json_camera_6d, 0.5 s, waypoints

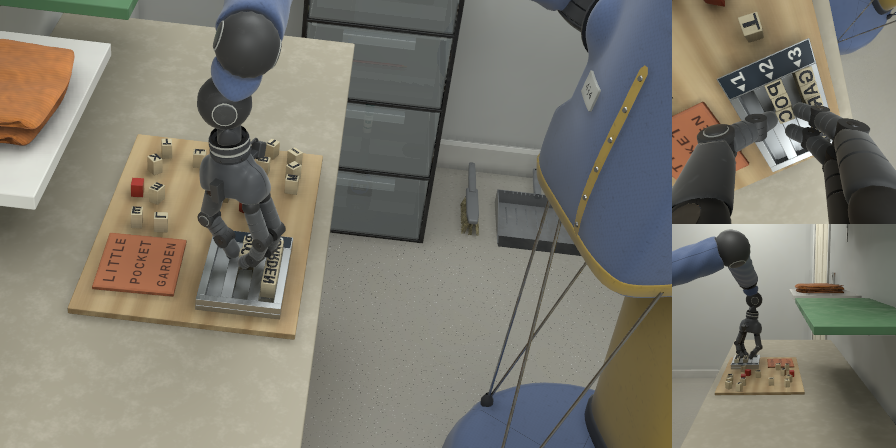R -143 40 1720, 5 80 60, 86 27 -43, 14, tips 0 -20 176, 15 20 178, -15 13 176. Base. Camera 1148, 9 -79 -61
{"arm": {"position": [-0.143, 0.040, 1.720], "rotation": [0.503, -0.535, 0.679, 0.863, 0.269, -0.427], "gripper": 0.014, "thumb": [0.000, -0.020, 0.176], "index": [0.015, 0.020, 0.178], "middle": [-0.015, 0.013, 0.176]}, "base": [0.000, 0.000, 0.000]}

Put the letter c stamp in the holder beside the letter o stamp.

{"arm": {"position": [-0.143, 0.039, 1.719], "rotation": [0.503, -0.536, 0.679, 0.863, 0.269, -0.427], "gripper": 0.021, "thumb": [0.000, -0.023, 0.176], "index": [0.015, 0.025, 0.178], "middle": [-0.015, 0.016, 0.176]}, "base": [0.000, 0.000, 0.000]}
